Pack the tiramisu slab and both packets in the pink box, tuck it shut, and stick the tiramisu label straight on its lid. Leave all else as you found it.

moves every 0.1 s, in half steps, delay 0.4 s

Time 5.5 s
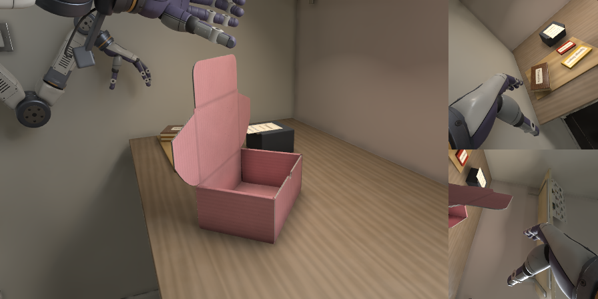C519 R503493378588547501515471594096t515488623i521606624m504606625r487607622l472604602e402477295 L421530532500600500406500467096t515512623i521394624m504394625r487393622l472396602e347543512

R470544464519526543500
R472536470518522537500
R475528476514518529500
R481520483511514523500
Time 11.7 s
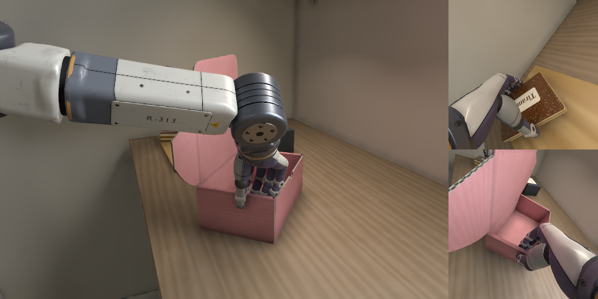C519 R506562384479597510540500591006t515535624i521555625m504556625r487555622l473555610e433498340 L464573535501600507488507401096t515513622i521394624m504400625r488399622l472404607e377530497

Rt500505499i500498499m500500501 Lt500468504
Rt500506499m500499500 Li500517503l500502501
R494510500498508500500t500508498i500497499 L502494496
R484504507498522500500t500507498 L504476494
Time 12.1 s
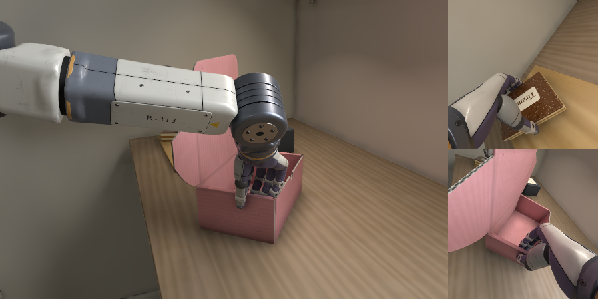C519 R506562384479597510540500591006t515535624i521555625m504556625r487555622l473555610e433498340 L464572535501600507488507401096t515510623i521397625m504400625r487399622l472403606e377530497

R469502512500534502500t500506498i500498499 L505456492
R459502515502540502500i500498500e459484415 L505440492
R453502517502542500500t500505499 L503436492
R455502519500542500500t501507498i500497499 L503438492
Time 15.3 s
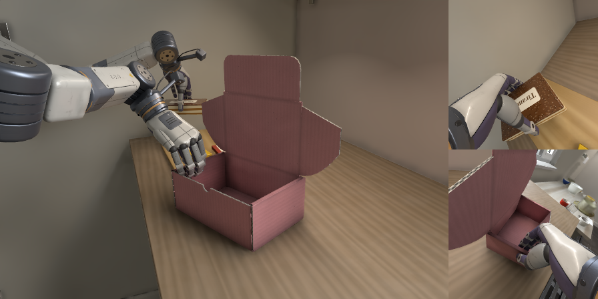C519 R482562423519597516568499427006t515535624i521556625m504556625r487555622l473556609e433507352 L465548531501600507488507401096t515511623i521398625m504400625r488400622l472406607e381524498

R519502523500540500500r501500500
R519502521500538500500t500504499m499500500e495492570
R513502515500528500500t500502500r500499500e498490554
R508502507500516500500t500499500i499500500m501500500r499500500
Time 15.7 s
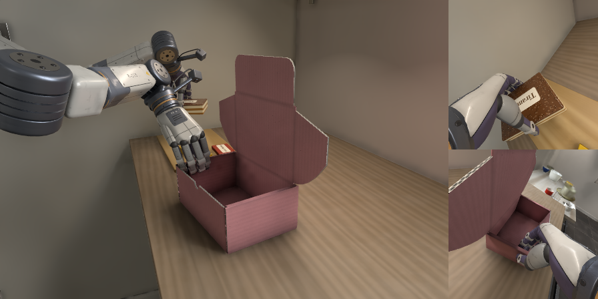C519 R485562427522597511546499411007t515534624i521556626m504556625r487555621l473556609e433509366 L465548531501600507488507401096t515511623i521398625m504400625r488400622l472406607e381524498

Rt500498500i500502500m501502500r499502500l500502500
Rt500496500i500505500m501505500r500504500l500505500
Rt500490500i500513500m500510500r500511500l500510500
Ri500511500m499509501r500511500
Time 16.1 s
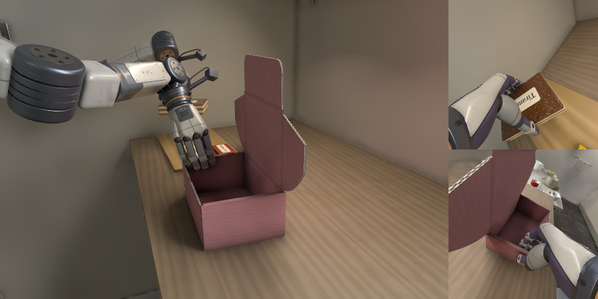C519 R488562431524597506525499403007t515534624i521556626m504557625r487556622l473556609e432508379 L465548531501600507488507401096t515511623i521398625m504400625r488400622l472406607e381524498

R498498500t500496500l500509500 L498496500
Ri500501500l499506500
Rm500501500
Rt500501500r501501500
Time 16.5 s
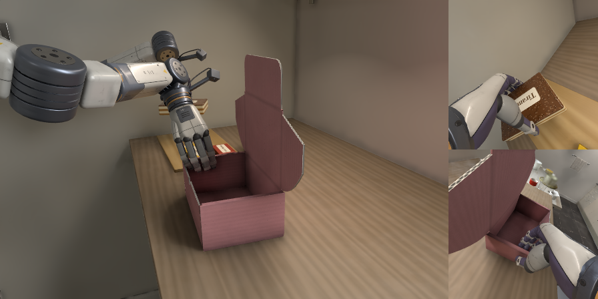C519 R489563431524597505524500403023t515527624i521565626m505564625r487563622l473563609e432508381 L465548531501600507488507401096t515511623i521398625m504400625r488400622l472406607e381524498

hold
R500496500
R500492500
R498486500 Lt498469504i500515503r500505501
R496472498
R494452498
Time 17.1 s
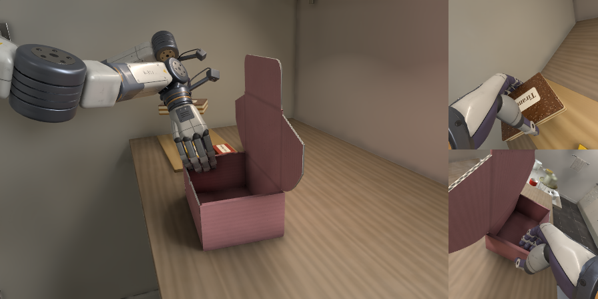C519 R488563431524597505524500403028t515525624i521568626m504568625r488569622l472571609e432508381 L465548531501600507488507401096t515511623i521398625m504400625r488400622l472406607e381524498

R488440495
R478440495e513472479
R476456494e515466481
Re511472489
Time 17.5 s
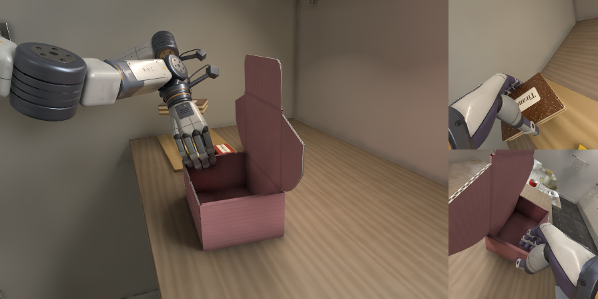C519 R488560431524597506524500403028t515525624i521568626m504568625r488569622l472571609e433507380 L465548531501600507488507401096t515512623i521398625m504400625r487400622l472406607e381524498

R496494500
hold
hold
B500499500
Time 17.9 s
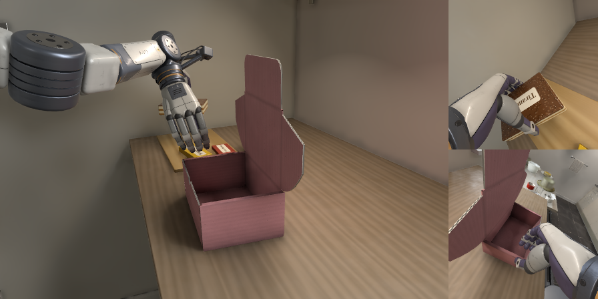C519 R485549430524597506524500403028t515525624i521568626m504568625r488569622l472571609e435502376 L465548531501600507488507401096t515512623i521398625m504400625r487400622l472406607e381524498

B500491496
B499477491
B499462484
B500451480
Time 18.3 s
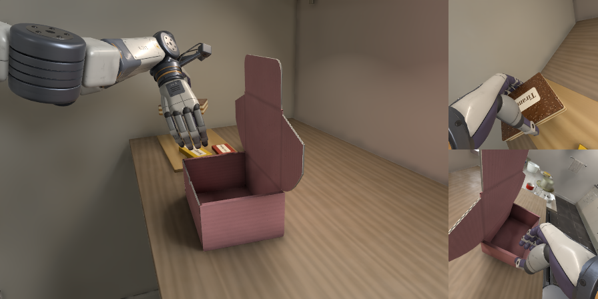C519 R485548430524597505524499403028t515525624i521568626m504568625r488569622l472571609e436500376 L465548531501600507488507401096t515512623i521398625m504400625r487400622l472406607e381524498

B500445477
B501445478
B502450480
B502463485
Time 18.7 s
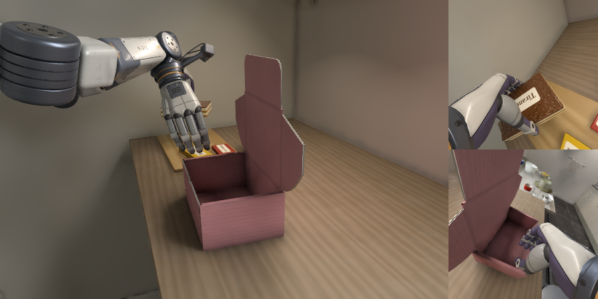C519 R487548419524597504522499402028t515525624i521568626m504568625r488569622l472571609e437500365 L470548521501600506485506401096t515511623i521398625m504400625r487400622l472406607e386524488

B501478490
hold
R495496508 Lt499470505
hold
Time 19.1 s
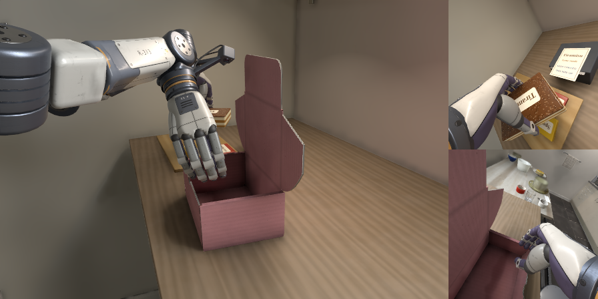C519 R495548384524597504515500401028t515525624i521568626m504568625r488569622l472571609e442500336 L485548487501600507479507403096t515511623i521398625m504400625r487400622l472406607e398524462

hold
hold
Lt499469505i500514503m501516500r500504501
hold
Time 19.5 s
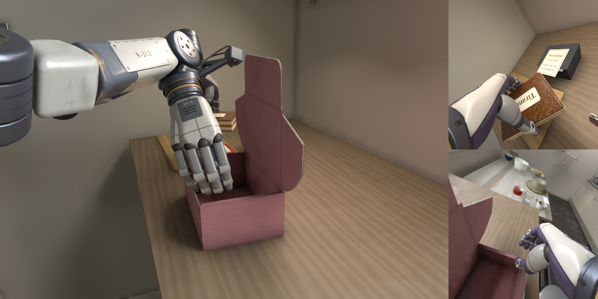C519 R497548376524597503514500401028t515525624i521568626m504568625r488569622l472571609e443500328 L489548479501600507477507403096t515512623i521398625m504401626r487400622l472406607e402524455

hold
hold
hold
hold
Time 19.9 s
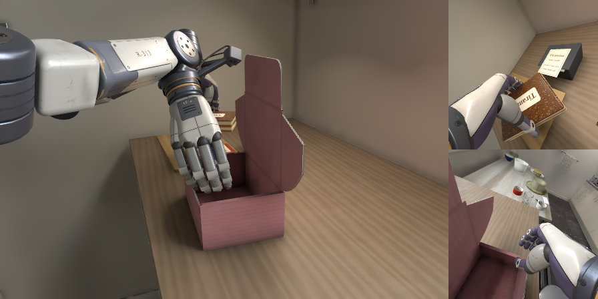C519 R497548376524597503514500401028t515525624i521568626m504568625r488569622l472571609e443500329 L489548479501600507477507403096t515513623i521398625m504400626r487400622l472406607e401524455

R504494476498492498500t500491500i500509500m500509500r500509500l500509500 L493492478500512500500
R509488452496484496500t500484500i500516500m500514500r500512500l500516500 L487490459500524500500
R517482419494476496500m500514500r500512500 L480488439500534500500
R521478399492468493500r500508500 L476486430500538500500
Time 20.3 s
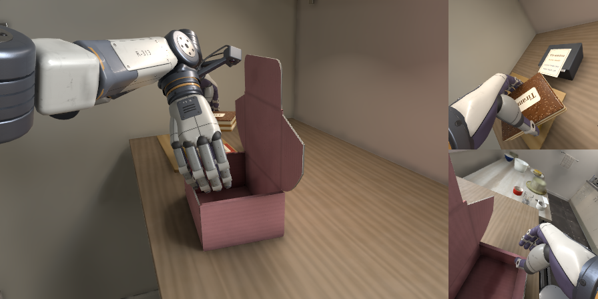C519 R497548377524597503514499401028t515525624i521568626m504568625r488569622l472571609e443500329 L489548480501600507477507403096t515512623i521398625m504400626r487400622l472406607e401524455

R523476387490464493500e484470379 L475488422500540500500
R523474387489462491500e474464376 L475488422500540500500
R521474399491464491500e469466390 L477488420500540500500
R520474411491462491500 L481490417500542500500
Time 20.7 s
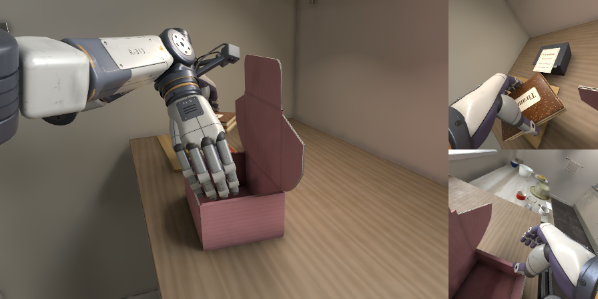C519 R499546369526596503523497403054t515512624i521582626m504581626r488581622l472585609e443499319 L487547473502600507464507407096t515512623i521398625m504400626r487400622l472406607e398528455

R514476435490462493500 L490492409500542502500
R511474455489462491500 L500494404500540502500
R510474473489462491500 L517496399500538500500e513490489
R507476482491462491500 L529500396498538500500e524478494
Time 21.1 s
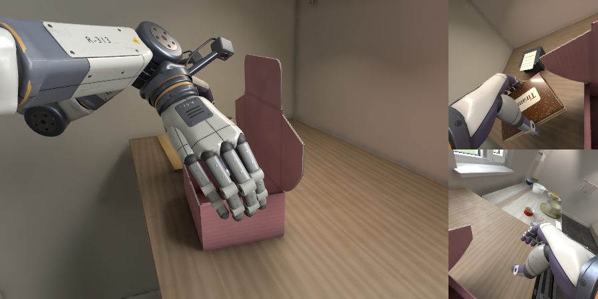C519 R504541347531595504546489412060t515509624i521584626m504584625r488585622l473587609e438493295 L482545458504600506440507420096t515512623i521398625m504400626r487400622l472406607e392535453

R505478492490462493500 L543500397498536500500e533472482
R504478498491462491500 L549504395498536500500e540466475
R504476502491462491500 L553502393500534500500e543458479
R502478506491462491500 L551506397500532500500e547448487
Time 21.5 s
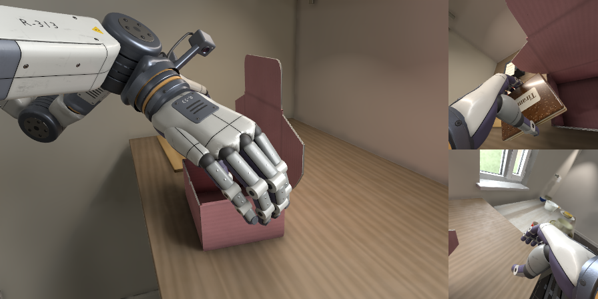C519 R507536337535594505567479428060t515509624i521584626m504584625r488585622l473587609e432489281 L482544439505600505420507440096t515512623i521398625m504400626r487400622l472406607e391536450

R499478510491462491500 L541526417498526500500e538454494
R499478514491462491500 L532550440498520500500e526466504
R501478516491462491500 L516574471e507488509
R501478516490462493500 L507586490e494506504
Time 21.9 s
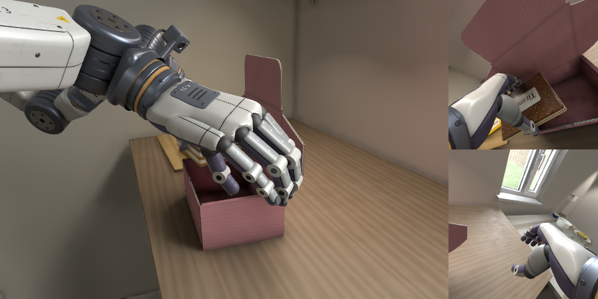C519 R508532336538592509582471450060t515509624i521584626m504584625r488585622l473587609e427485273 L492545418506600503408507462096t515512623i521398625m504400626r487400622l472406607e399529446

R499476516490462493500 L500588502498500498500e486518501
R499478514491462491500 L500580502t500478504i499511502m500513500r500503501e492510503
R499478514491460491500 L500564502t500493502i500504501m500504500r500501500e498504504
R501478514491462491500 L500544500t500501500i500499500m500499500r500499500l500499500
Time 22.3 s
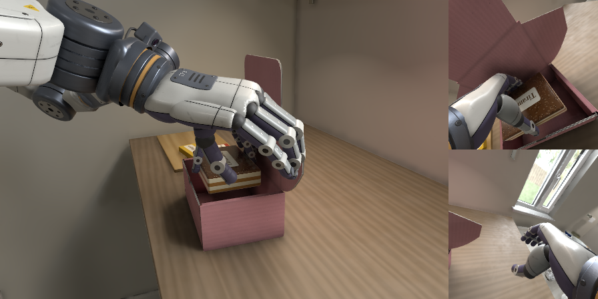C519 R509528339540591512590464475060t515509624i521584626m504584625r488585622l473587609e423483268 L499555404506600502403506476096t515512623i521398625m504400626r487400622l472406607e405523446

R501476516491462491500 L500520500t499502498i500497499m500497500r500497500l500497499
R501478516491464491500 Lt499501499
R499484510494476496500
hold
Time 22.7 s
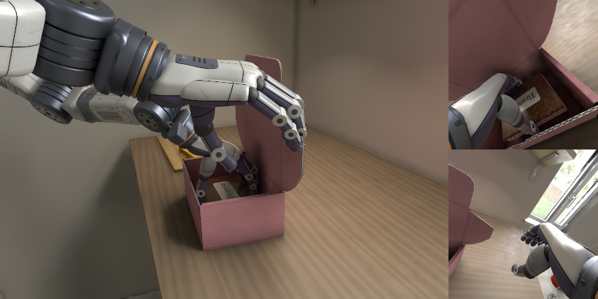C519 R509523342541590517591458502060t515509624i521584626m504584625r488585622l473587609e420480265 L499571404507600502403507476096t516513623i521398625m504400626r487400623l472406607e403525446

R500498500500498500500 L498502500
Li501497499
hold
Li501497499
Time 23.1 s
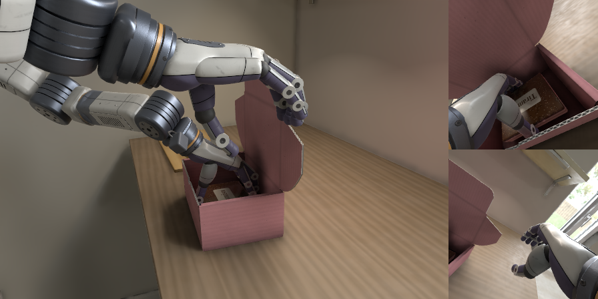C519 R509519345541589521585454525060t515509624i521584626m504584625r488585622l473587609e418478263 L499574404507600502403507476096t515515621i521397625m504398626r487397623l472403606e403525446

R500500500500498500500 L500496500t500497501
R502492506496486498500 L500474500i500498499
R501484512492472493500 L500444500t500498501
R501480514490468493500 L500414500i500499500
R499482512492472493500e504472500 L496398506t500496502i500504501m500505500r500503499l500504502
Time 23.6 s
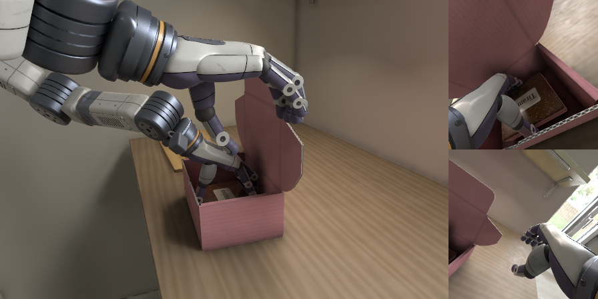C519 R509519345541589521585454526060t515509624i521584626m504584625r488585622l473587609e418478263 L499574404507600502403507476096t515515621i522395625m504398626r487397623l472403606e403525446

R499488508496484496500 L478412527500498502500t500485502i500511500m500511499r500509499
L457440551t500483501i500513500m500511499r500510499l500504502
R500500502 L437474574500496502500i500509499m500505500r500510500l500503501e465518582
L428496586500494502500t500497500i500504500m500505501r500505500e450524589
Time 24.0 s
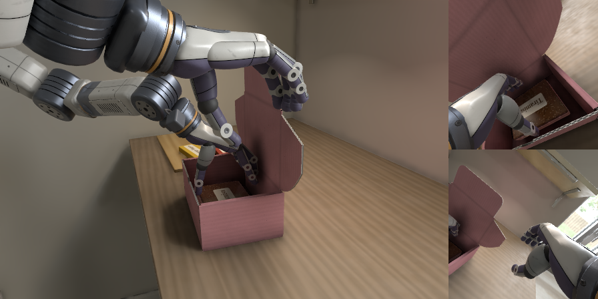C519 R509516347540588524577453543060t515509624i521584626m504584625r488585622l473587609e418475263 L499562404507600501403507476096t515512623i521396625m504398626r487397623l472404606e404523447

L424510591500494502500t500497500i500503500m500503500r500504500e440526590
L424512591500494502500t500499500i500501500m500503500
L430512594500494502500t500499500r500501500
L438514598500492504500
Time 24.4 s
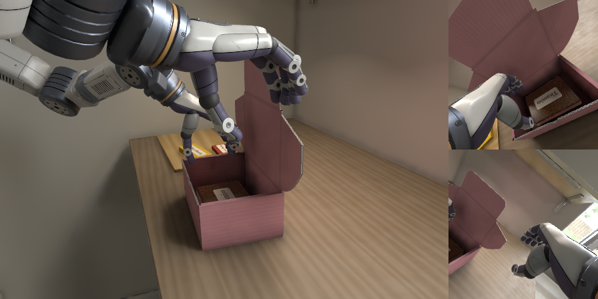C519 R509515348540588525575453547060t515509624i521584626m504584625r488585622l473587609e418473263 L490551415507600502404507474071t515495624i521411625m504409625r488409622l473410609e401523458

L453516605500492504500
L469518612498490504500e441492568
L486520615498488504500e450484561
L500520616500488504500
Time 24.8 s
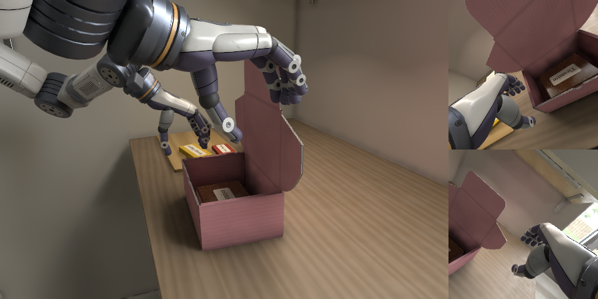C519 R509515348540588525575453547060t515509624i521584626m504584625r488585622l473587609e418473263 L475553433506600502405506470067t515494624i521412625m504412625r488412622l473412609e388528475

L515522615500488504500
L523522614500486504500
L527522612500486502500
L525520606500486502500
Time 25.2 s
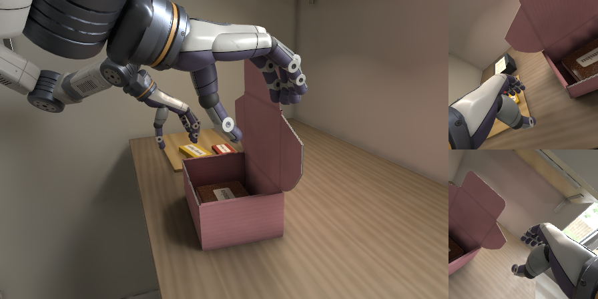C519 R509515348540588525575453547060t515509624i521584626m504584625r488585622l473587609e418473263 L469556455503600501407503463067t515494624i521412625m504412625r488412622l473412609e376527489

L521516586500490502500
L514510559500494502500
L508506531500496500500
hold
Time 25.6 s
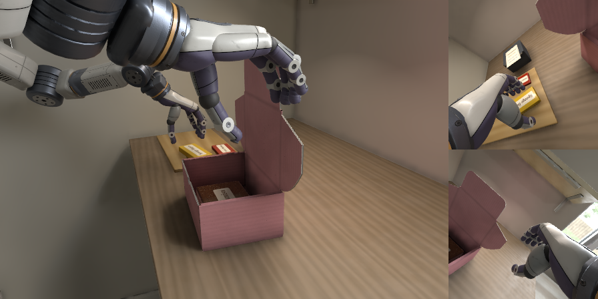C519 R509515348540588525575453547060t515509624i521584626m504584625r488585622l473587609e418473263 L473561478501600501411501455067t515494624i521412625m504412625r488412622l473412609e372524494

hold
hold
L500514500t500497500i500502500m500501500r500502500l500499500
L500530500
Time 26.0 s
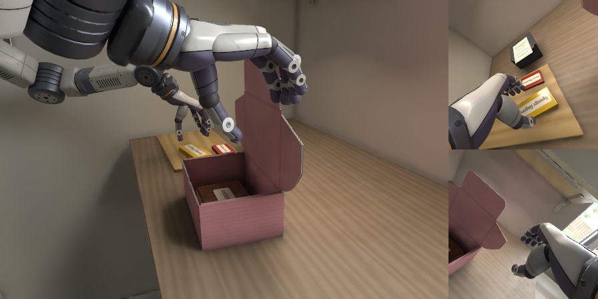C519 R509515348540588525575453547060t515509624i521584626m504584625r488585622l473587609e418473263 L475563489500600500413500451067t515494624i521412625m504412625r488412622l473412609e373522495

L500542500r500501500
L502542500t500495500i500505500m500505500r500505500l500503500e498508496
L502542500i500505500
L502536502t500496500i500505500m500505500r500505500l500503500
L500524500t500496500i500505500m500505500r500505500l500504500
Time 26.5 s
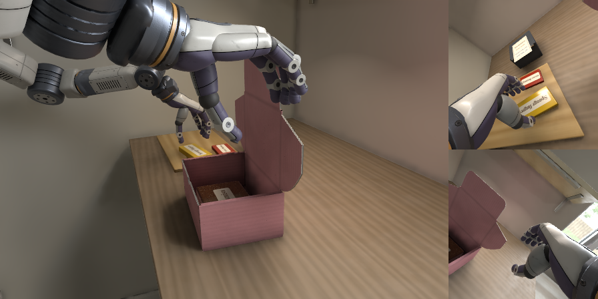C519 R509515348540588525575453547060t515509624i521584626m504584625r488585622l473587609e418473263 L475566488500600500413500451064t515492624i521414625m504413625r488413622l473411609e372523495

Lt500501500i500501500m500505500r500505500
Lt500499500m500501500r500505500l500506500
Lt500497500i500501500r500500499
Lt500496500i500502500r500500499l500504500
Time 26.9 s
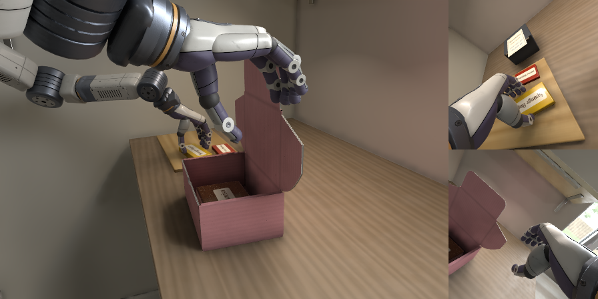C519 R509515348540588525575453547060t515509624i521584626m504584625r488585622l473587609e418473263 L476573489500600500413500451055t515488624i521419625m504418625r488418622l473415609e372525494

hold
Lr500499501
L500490500
L500468500i500501500
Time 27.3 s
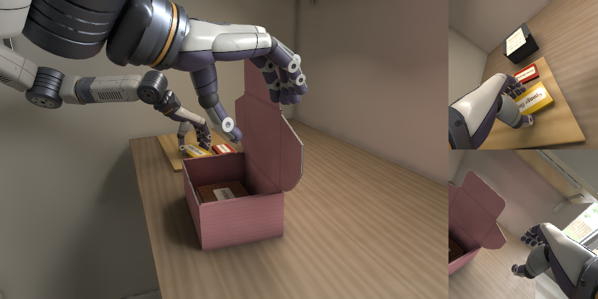C519 R509515348540588525575453547060t515509624i521584626m504584625r488585622l473587609e418473263 L476574489500600500413500451055t515489624i521420625m504420626r487421622l473421610e372525493

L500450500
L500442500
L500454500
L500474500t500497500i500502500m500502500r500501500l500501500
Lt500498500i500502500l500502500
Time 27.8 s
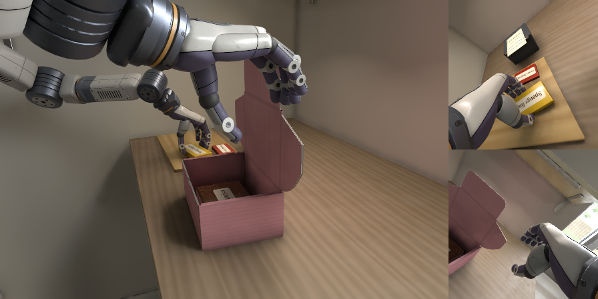C519 R509515348540588525575453547060t515509624i521584626m504584625r488585622l473587609e418473263 L475572489500600500413500451054t515488624i521420625m504419626r487419622l473423610e372525494

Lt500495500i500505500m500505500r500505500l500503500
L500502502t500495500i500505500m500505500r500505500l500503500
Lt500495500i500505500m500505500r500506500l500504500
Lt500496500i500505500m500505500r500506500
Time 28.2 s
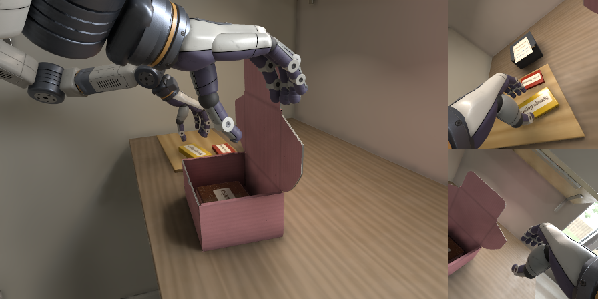C519 R509515348540588525575453547060t515509624i521584626m504584625r488585622l473587609e418473263 L475563488500600500413500451050t515486624i521421625m504420626r487420622l473423610e373522496

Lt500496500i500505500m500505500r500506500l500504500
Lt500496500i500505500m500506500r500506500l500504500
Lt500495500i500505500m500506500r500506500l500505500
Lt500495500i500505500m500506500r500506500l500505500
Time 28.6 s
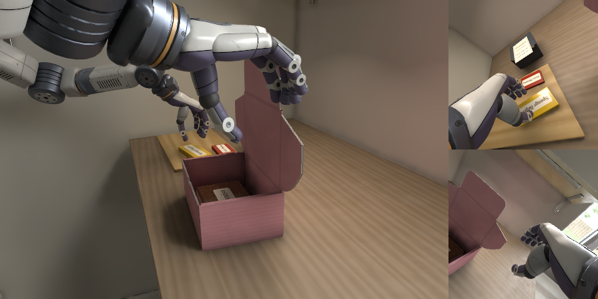C519 R509515348540588525575453547060t515509624i521584626m504584625r488585622l473587609e418473263 L475563489500600500413500451039t515481624i521427625m504426626r487425622l473427610e373522496

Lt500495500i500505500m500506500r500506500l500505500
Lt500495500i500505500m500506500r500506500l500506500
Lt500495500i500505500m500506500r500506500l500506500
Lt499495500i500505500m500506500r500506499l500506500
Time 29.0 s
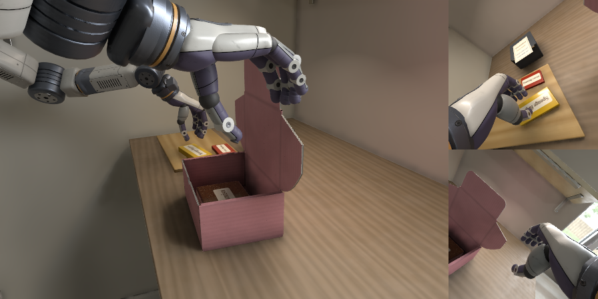C519 R509515348540588525575453547060t515509624i521584626m504584625r488585622l473587609e418473263 L475564489500600500413500451028t515476625i521433625m504433626r487433622l473432610e373522496

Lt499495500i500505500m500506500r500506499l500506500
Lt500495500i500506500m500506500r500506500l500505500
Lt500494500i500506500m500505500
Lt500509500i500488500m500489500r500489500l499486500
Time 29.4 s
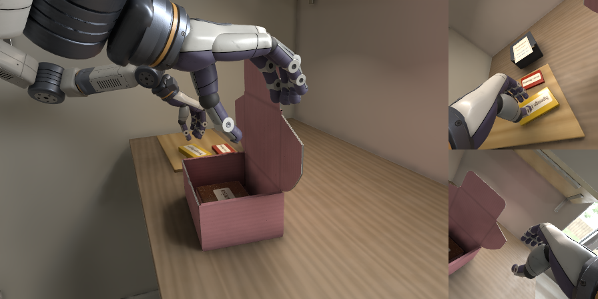C519 R509515348540588525575453547060t515509624i521584626m504584625r488585622l473587609e418473263 L475564489500600500413500451014t516469625i521439625m504441626r487441622l473440610e373522496

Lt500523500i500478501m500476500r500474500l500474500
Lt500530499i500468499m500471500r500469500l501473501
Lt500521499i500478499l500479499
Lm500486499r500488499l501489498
